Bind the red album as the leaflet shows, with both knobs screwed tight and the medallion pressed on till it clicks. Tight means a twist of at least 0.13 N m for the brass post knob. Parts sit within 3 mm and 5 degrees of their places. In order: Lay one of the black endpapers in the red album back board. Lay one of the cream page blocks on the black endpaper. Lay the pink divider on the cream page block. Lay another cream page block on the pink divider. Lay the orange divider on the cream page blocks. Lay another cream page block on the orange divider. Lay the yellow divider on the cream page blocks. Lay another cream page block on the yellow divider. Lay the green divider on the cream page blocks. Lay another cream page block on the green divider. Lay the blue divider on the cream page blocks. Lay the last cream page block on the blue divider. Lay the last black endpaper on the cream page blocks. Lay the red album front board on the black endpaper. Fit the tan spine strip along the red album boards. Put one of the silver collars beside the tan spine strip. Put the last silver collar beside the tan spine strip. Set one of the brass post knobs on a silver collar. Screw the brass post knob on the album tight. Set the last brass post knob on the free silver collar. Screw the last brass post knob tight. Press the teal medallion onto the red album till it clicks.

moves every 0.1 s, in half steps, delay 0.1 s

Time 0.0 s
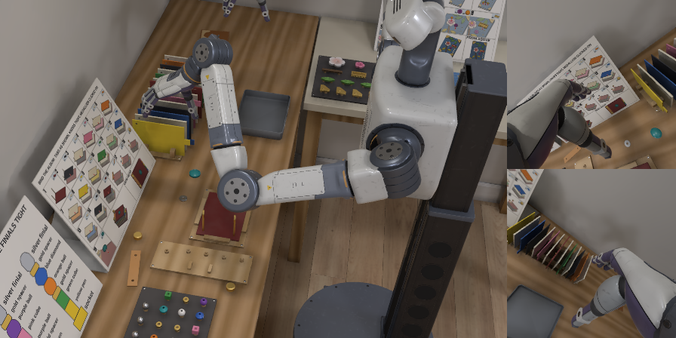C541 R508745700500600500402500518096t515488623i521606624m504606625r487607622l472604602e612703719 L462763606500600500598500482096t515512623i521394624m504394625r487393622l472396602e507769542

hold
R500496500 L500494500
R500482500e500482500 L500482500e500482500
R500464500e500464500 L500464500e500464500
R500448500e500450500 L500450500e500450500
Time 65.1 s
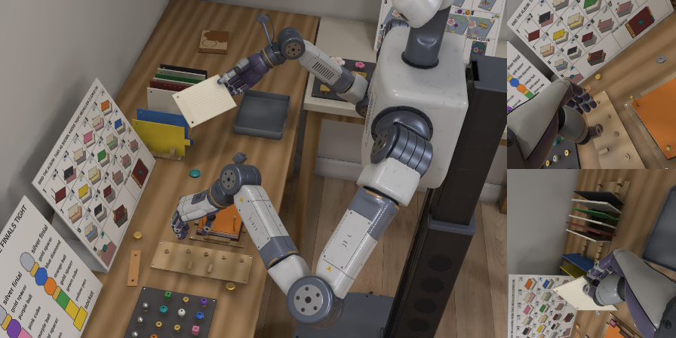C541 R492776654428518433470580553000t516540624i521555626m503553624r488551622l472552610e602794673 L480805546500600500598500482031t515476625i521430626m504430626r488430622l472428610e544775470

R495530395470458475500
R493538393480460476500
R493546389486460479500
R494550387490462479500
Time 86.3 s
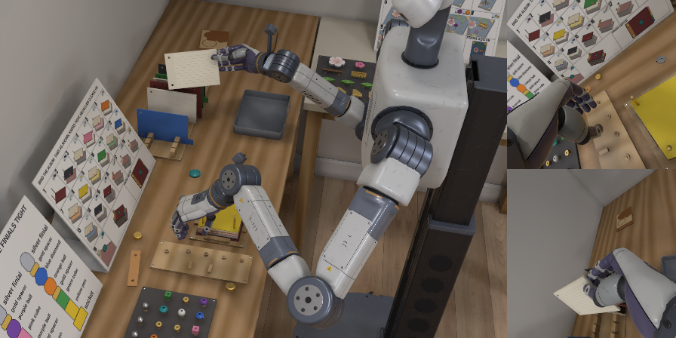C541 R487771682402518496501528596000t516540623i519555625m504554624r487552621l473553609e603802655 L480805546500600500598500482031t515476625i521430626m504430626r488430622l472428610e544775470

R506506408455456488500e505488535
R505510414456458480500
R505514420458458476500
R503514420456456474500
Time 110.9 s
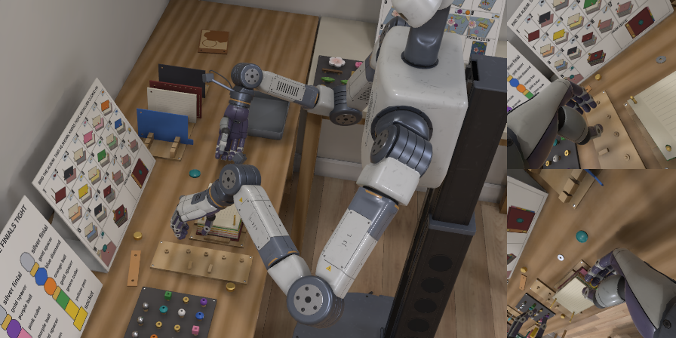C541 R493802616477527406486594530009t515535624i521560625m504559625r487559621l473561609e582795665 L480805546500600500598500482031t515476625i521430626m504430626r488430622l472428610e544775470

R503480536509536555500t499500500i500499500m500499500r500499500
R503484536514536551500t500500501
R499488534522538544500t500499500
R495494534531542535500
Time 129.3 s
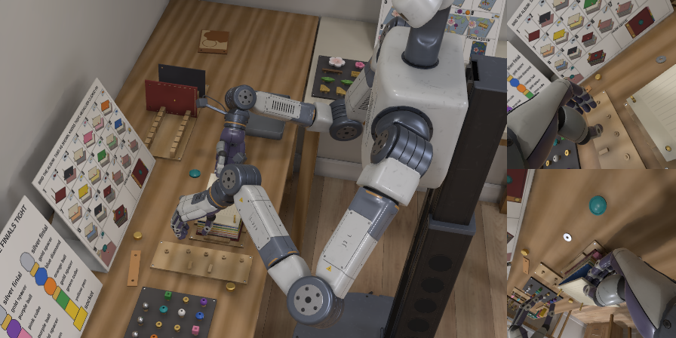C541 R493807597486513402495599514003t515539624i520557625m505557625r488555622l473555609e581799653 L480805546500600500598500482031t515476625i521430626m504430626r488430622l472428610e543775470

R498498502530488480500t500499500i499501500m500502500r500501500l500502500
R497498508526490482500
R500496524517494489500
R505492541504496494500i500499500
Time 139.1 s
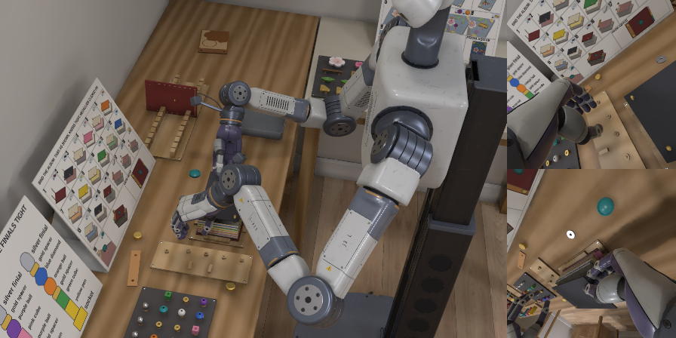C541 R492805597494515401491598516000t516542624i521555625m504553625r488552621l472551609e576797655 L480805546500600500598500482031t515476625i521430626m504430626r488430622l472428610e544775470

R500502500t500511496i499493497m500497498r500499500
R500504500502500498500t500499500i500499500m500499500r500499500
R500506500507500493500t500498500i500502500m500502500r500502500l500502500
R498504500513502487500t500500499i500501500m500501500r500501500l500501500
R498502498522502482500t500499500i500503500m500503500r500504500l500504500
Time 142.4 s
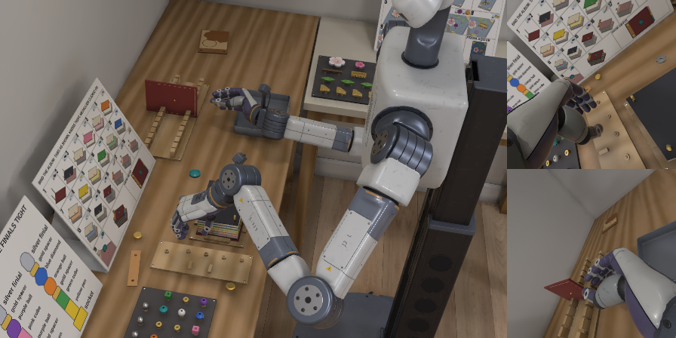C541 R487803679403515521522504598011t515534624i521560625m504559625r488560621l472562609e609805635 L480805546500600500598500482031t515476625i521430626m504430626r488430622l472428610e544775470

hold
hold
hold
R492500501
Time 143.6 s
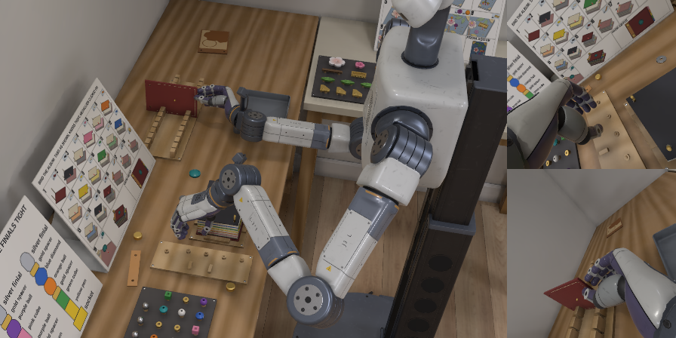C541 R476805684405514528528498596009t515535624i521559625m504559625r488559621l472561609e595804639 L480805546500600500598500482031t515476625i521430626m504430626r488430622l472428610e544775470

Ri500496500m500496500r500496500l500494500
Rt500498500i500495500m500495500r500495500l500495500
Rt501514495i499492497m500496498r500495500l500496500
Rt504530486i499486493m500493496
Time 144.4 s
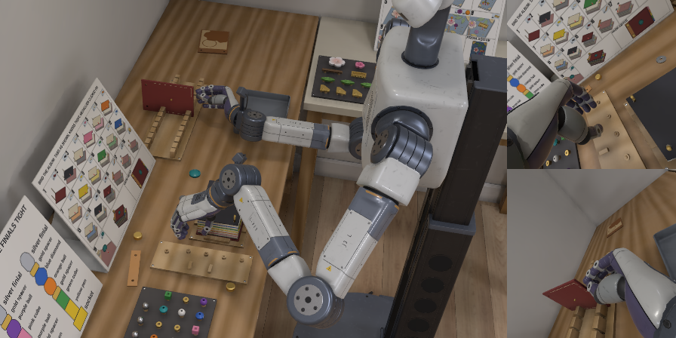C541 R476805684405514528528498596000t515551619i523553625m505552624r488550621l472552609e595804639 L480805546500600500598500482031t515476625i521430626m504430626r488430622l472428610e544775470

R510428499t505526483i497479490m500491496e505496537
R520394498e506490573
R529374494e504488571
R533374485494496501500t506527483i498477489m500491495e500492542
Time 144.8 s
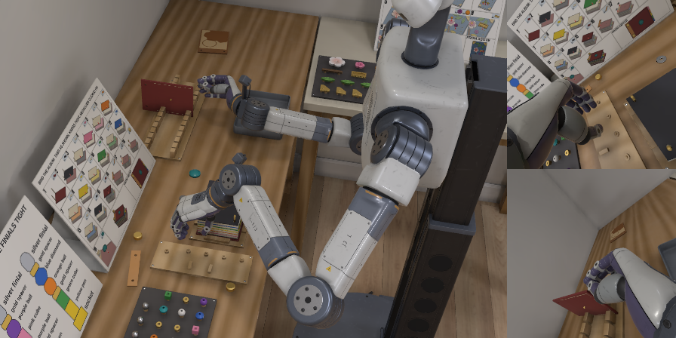C541 R478792684405514528528498596000t515551620i521554625m505551624r488550621l472552609e596803645 L480805546500600500598500482031t515476625i521430626m504430626r488430622l472428610e544775470

R530390472488488501500e499496514
R524428452474476502500e508500503
R520466433461466505500m502491496e520502500
R517492423453460506500e530502501
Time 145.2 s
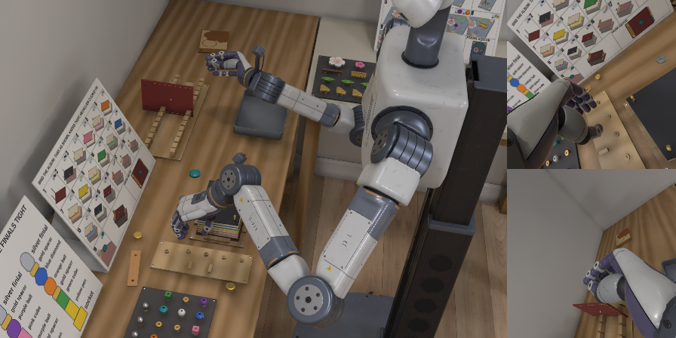C541 R483771678403515519521507598000t514551620i522553625m503551623r488550621l472553609e596802651 L480805546500600500598500482031t515476625i521430626m504430626r488430622l472428610e544775470

R515500421451458504500e530500505
R513502421450456502500e525498514
R513506421450454496500e518496522
R510508429453456488500e501492534
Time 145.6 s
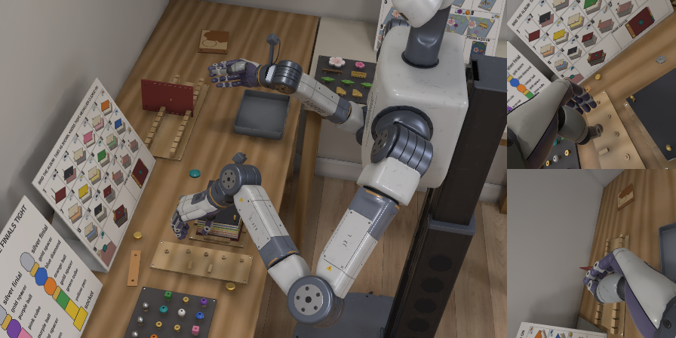C541 R486770661402514487494538592000t515551620i522553625m505551624r488550621l472553609e601803651 L480805546500600500598500482031t515476625i521430626m504430626r488430622l472428610e544775470

R508510434456456478500e487488539
R505512438456456474500e474486540
R505514438456454472500
R505516438458456470500e468484541
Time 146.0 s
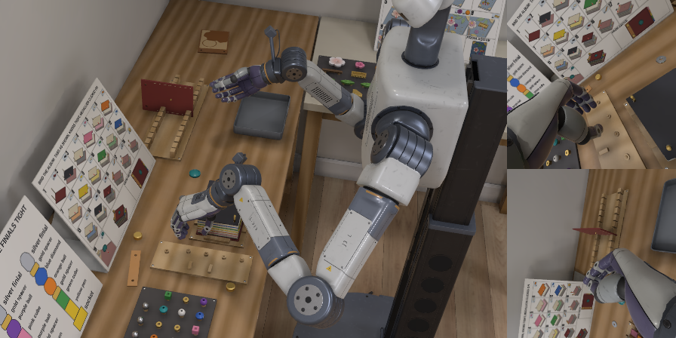C541 R488772646412515455475566571000t515551620i522553625m505551624r488550621l472553609e600801657 L480805546500600500598500482031t515476625i521430626m504430626r488430622l472428610e544775470

R505516436458454470500e467482537
R504526430464454471500e466486525
R503540420471452469500
R500554410478452470500
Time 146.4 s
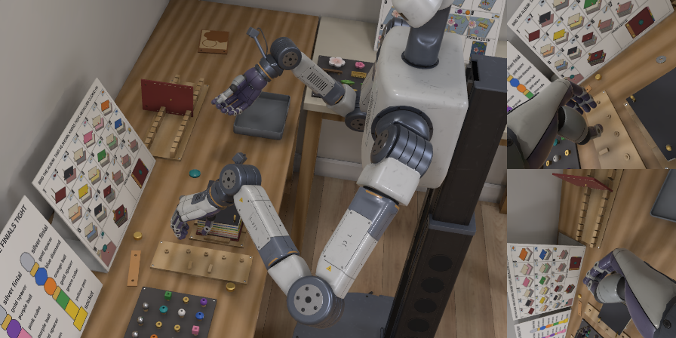C541 R491775632433514427473587542000t515551620i522553625m505551624r488550621l472553609e594798663 L480805546500600500598500482031t515476625i521430626m504430626r488430622l472428610e544775470

R498562402484450471500
R499566398486450473500
R501564400488450473500
R501554418490458477500
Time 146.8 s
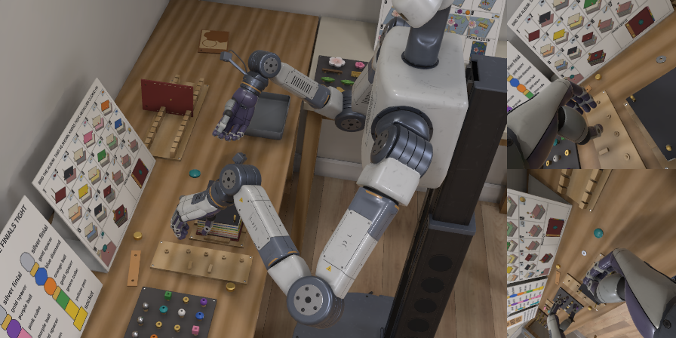C541 R492788610467513406482596520000t515551620i522553625m505551624r488550621l472553609e583798660 L480805546500600500598500482031t515476625i521430626m504430626r488430622l472428610e543775470

R499540438493468483500
R499522464497484492500
R501508486
hold
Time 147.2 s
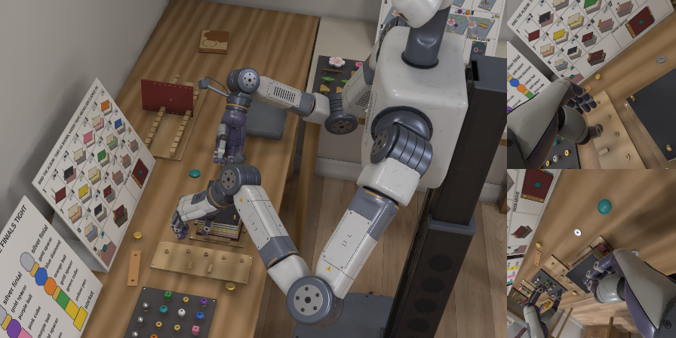C541 R493794599486511402488598513000t515551620i522553625m505551624r488550621l472553609e578797657 L480805546500600500598500482031t515476625i521430626m504430626r488430622l472428610e543775470

R502500502500500500500
hold
hold
R499498516503508506500t505524486i497480490m500492496r500501500l500501500
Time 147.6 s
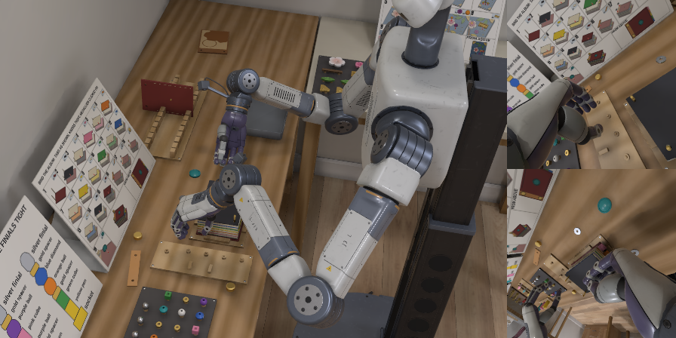C541 R493795599487511402488598513000t515551620i522553625m505551624r488550621l472553609e578797657 L480805546500600500598500482031t515476625i521430626m504430626r488430622l472428610e544775470

R501494534507518517500t502509495i498490495m500498498r499504500l500504500
R505492559510530527500t500491503i499501499m499505501r499507500l500505500
R508488575513540537500t500483504i500506500m499509501r500509500l500505499
R509486583515544541500t500483504i500506500m499509501r500508500l500506500
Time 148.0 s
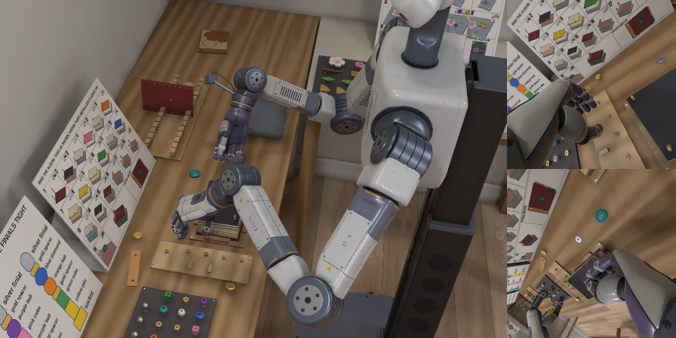C541 R493794605475513404480596518000t515550620i522555625m505552624r487554621l472556609e584798659 L480805546500600500598500482031t515476625i521430626m504430626r488430622l472428610e544775470

R509486585516546544500t500486503m500507501l500507500
R505490585519546542500t500493501i499505500m500505500r500504500l500507500
R503494583521544538500m500503500
R499500580527544532500l500502500
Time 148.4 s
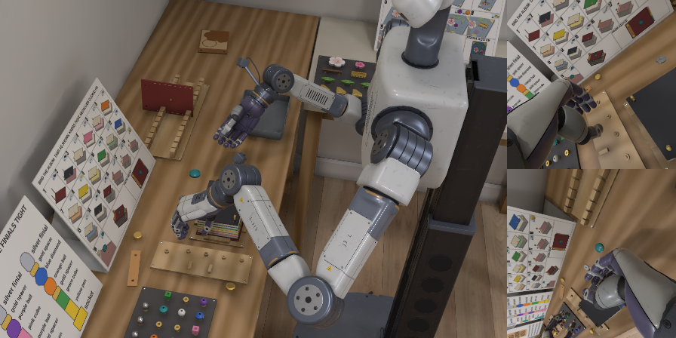C541 R493791622444512418463585538014t515533624i522561625m504562625r487562621l473564609e604800659 L480805546500600500598500482031t515476625i521430626m504430626r488430622l472428610e544775470

R495508582534546527500t500499500
R493512580538546523500
R493514580540546522500e532506457
R491516580540546522500e526500478
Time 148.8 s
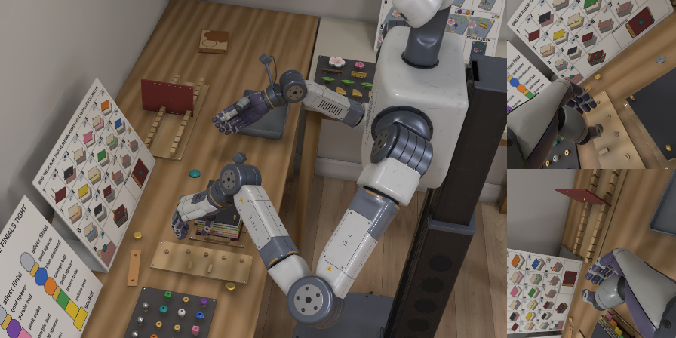C541 R491792639421514440463566565017t515531624i521563625m504563625r487564621l473566609e615802651 L480805546500600500598500482031t515476625i521430626m504430626r488430622l472428610e544775470

R489516581540546520500e513500485
R485520579541546516500e496504476
R479524581541548512500e477510468
R473528580540550505500e456514446
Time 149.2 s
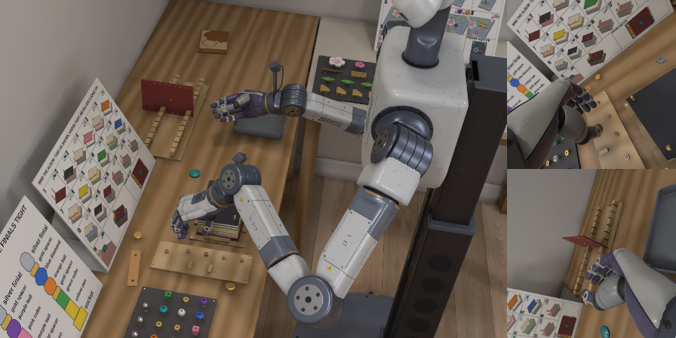C541 R489795656405515471479540589018t515531624i521563625m504563625r487564621l473566609e619802647 L480805546500600500598500482031t515476625i521430626m504430626r488430622l472428610e544775470

R469532582540550501500e438516424
R467534579538550499500e424512421
R464534571536546499500e419506457
R465524555528536498500e428500498
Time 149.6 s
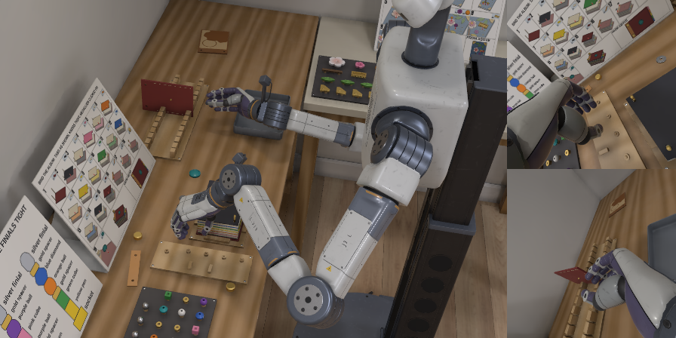C541 R484801674401516507509514599018t515531624i521563625m504563625r487564621l473566609e609805636 L480805546500600500598500482031t515476625i521430626m504430626r488430622l472428610e544775470

R471514540520526500500e442498515
R482506523510514499500
hold
hold
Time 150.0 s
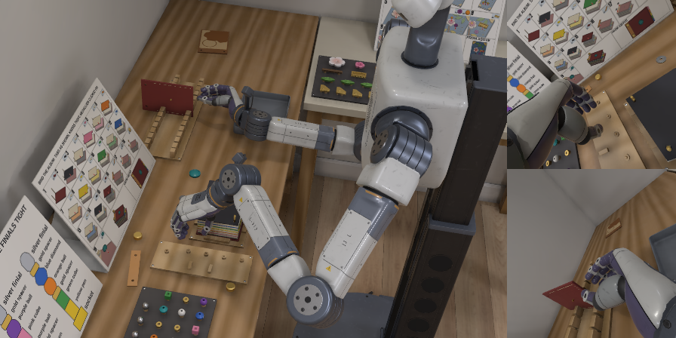C541 R478804683405514527527499596018t515531624i521563625m504563625r487564621l473566609e598805636 L480805546500600500598500482031t515476625i521430626m504430626r488430622l472428610e544775470

R500500498500500500500
hold
hold
R492502501
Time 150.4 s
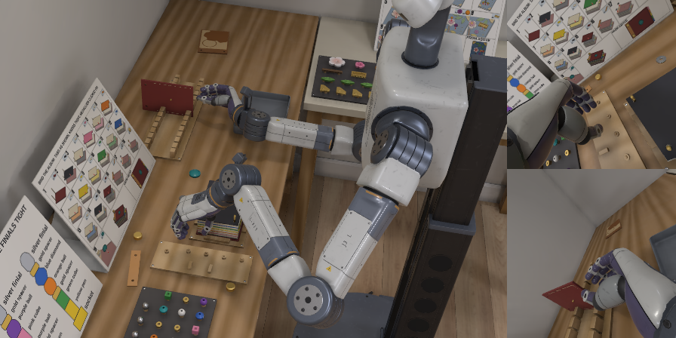C541 R478804683405514528528498596018t515531624i521563625m504563625r487564621l473566609e597805636 L480805546500600500598500482031t515476625i521430626m504430626r488430622l472428610e543775470

R482502504
R469504507
R463504507
R465502505
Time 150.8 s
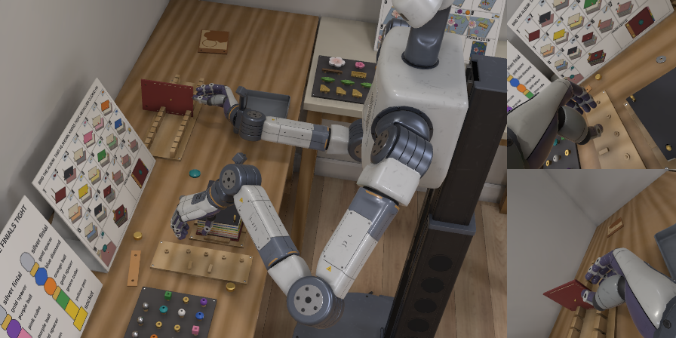C541 R474805684405514528528498596018t515531624i521563625m504563625r487564621l473566609e594804637 L480805546500600500598500482031t515476625i521430626m504430626r488430622l472428610e543775470

R476502504t500503500i500496500m500496500r500497500l500497500
R488502503t501510497i500496499m500498499
Rt500503500i500497500m500497500r500497500l500497500
Rt501510497i500496499m500498499
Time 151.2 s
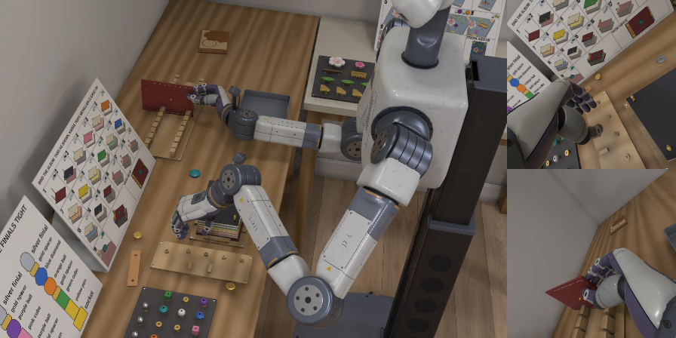C541 R470805685405514528528498596008t516537623i521560625m504561625r487561621l473563609e589804637 L480805546500600500598500482031t515476625i521430626m504430626r488430622l472428610e543775470

Rt500496501i500502500m500501500
Rt501508498i500496499m500498500
Rt502517493i499490496m500495498r500495500l500495500
Rt504532483i499482493m500490496
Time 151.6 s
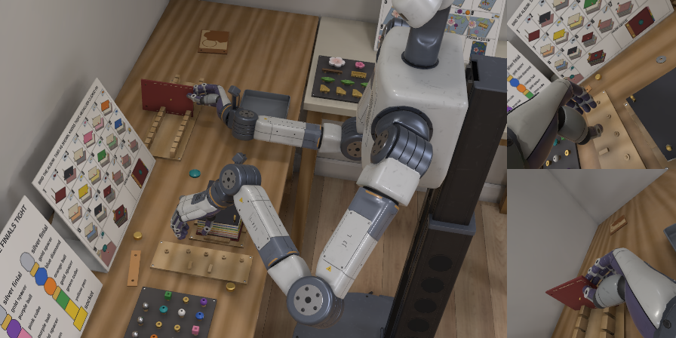C541 R470805685405514528528498596004t516540623i521558624m504559625r487560621l473562609e589804637 L480805546500600500598500482031t515476625i521430626m504430626r488430622l472428610e543775470

Rt504532481i499481491m500491495
Ri499480491m501491496r501494498l500498500
R500498500m501491496r501493497
R500490500t504530482l500499500
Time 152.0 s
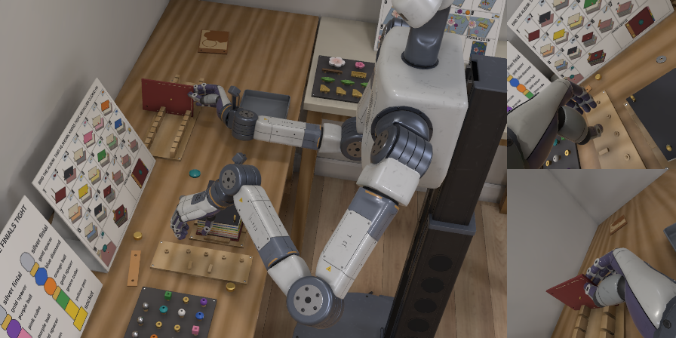C541 R470805685405514528528498596000t516543621i522557624m504557624r488557622l473557609e589804637 L480805546500600500598500482031t515476625i521430626m504430626r488430622l472428610e544775470

R502478500i498479490
R506446499m500491496r501494498e505498514
R514414497e508496547
R525382494e509490581
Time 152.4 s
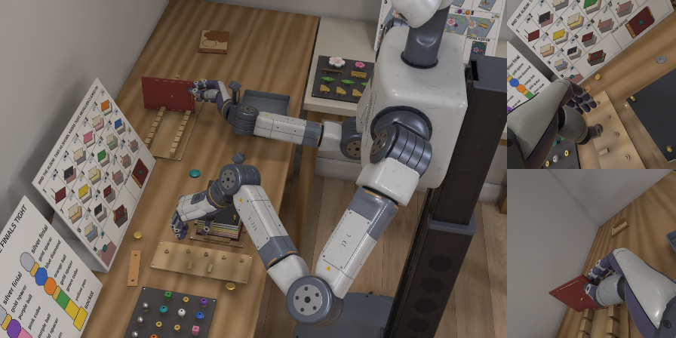C541 R470798685405514528528498596000t515543621i518557624m504557624r488556622l473556609e589804638 L480805546500600500598500482031t515476625i521430626m504430626r488430622l472428610e543775470

R531370493e506490575
R534380483492494501500e502492542
R531400469484486503500i502477489r500499500e505498514
R529438446470474503500e516502501
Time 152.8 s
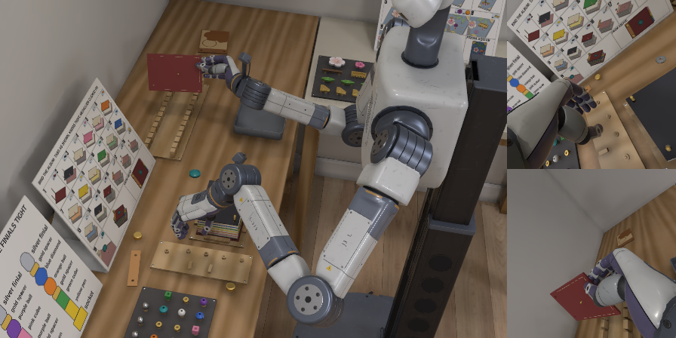C541 R476776682404515525526502597000t516544621i518558624m504555623r488552620l473556609e591802650 L480805546500600500598500482031t515476625i521430626m504430626r488430622l472428610e544775470

R524472430459464505500e528504498
R523494422453458506500e536504499
R521500419451456506500t502530483m501493497r500498499e536502505
R519502419452456500500e529500513
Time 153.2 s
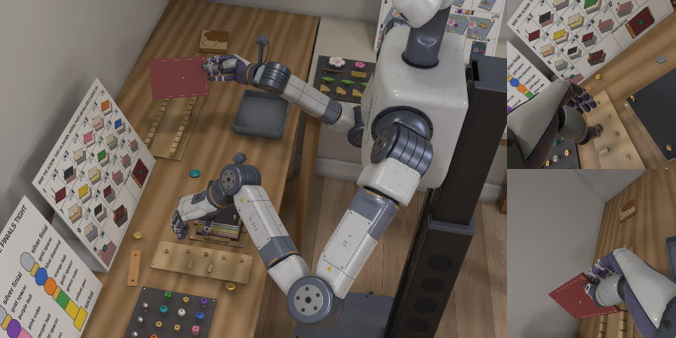C541 R481770668401515498502529596000t517544621i520558625m504555623r488553621l473556609e595802650 L480805546500600500598500482031t515476625i521430626m504430626r488430622l472428610e544775470

R517504423452456494500e518496522
R514508429453456486500e503492532
R514512433454456478500e489490537
R511512439458456472500e477488536
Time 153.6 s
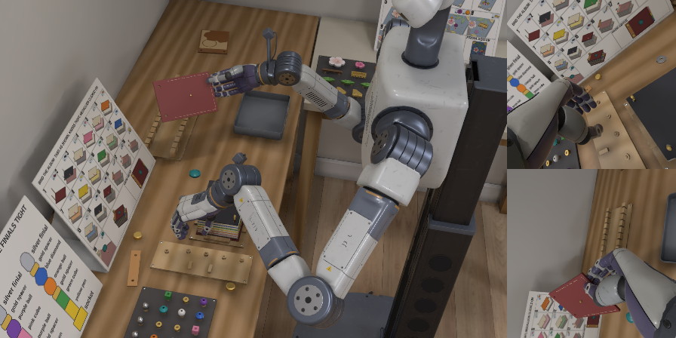C541 R484771652407514465479558579000t517544622i521558625m504556624r488554621l473556609e599802653 L480805546500600500598500482031t515476625i521430626m504430626r488430622l472428610e544775470

R511512437458456472500e473486532
R509514437458456472500
R510518435458456470500
R508528428464454471500
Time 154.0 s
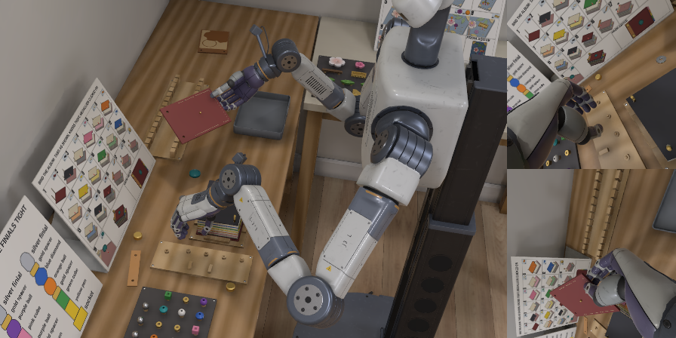C541 R488774638425515436472581552000t517544622i521558625m504556624r488554621l473556609e594800659 L480805546500600500598500482031t515476625i521430626m504430626r488430622l472428610e544775470

R507540420472454472500
R506554408480452472500t501529483r500497499
R506562402484450471500
R507566396486450471500
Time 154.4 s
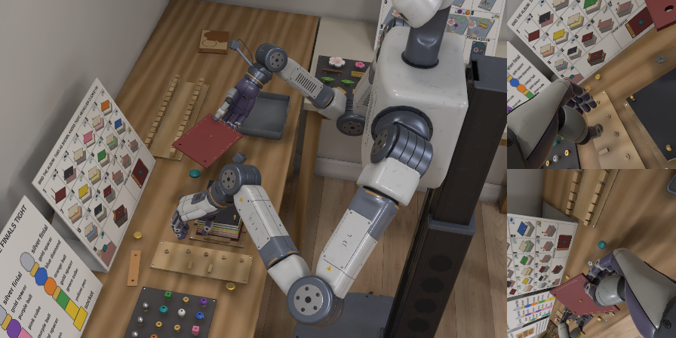C541 R490782620452514414477593528000t517544622i521558625m504556624r488554621l473556609e588799659 L480805546500600500598500482031t515476625i521430626m504430626r488430622l472428610e544775470

R507562400488452473500
R505552416490460479500
R503538440493470485500
R503522468497484492500
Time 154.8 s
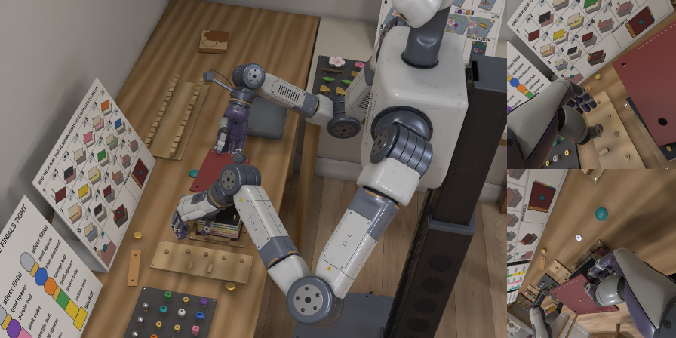C541 R492793602481512402486598515000t517544622i521558625m504556624r488554621l473556609e580798655 L480805546500600500598500482031t515476625i521430626m504430626r488430622l472428610e544775470

R501508486498494496500
hold
hold
hold
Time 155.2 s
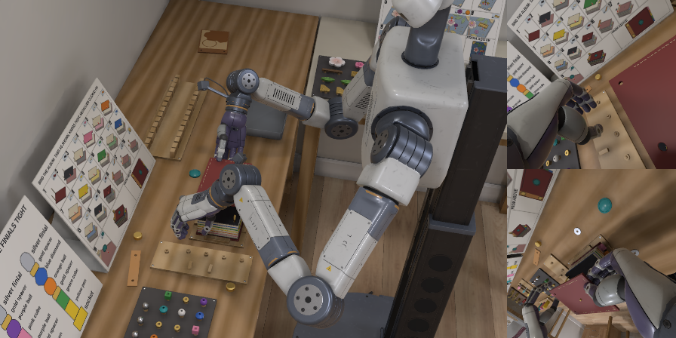C541 R493795599487512402488598513000t517544622i521558625m504556624r487554621l473556609e578798653 L480805546500600500598500482031t515476625i521430626m504430626r488430622l472428610e543775470

R500508500504498500500
R500514500508498501500
R500522500512496501500t500528484r501496498
R500524498514496501500
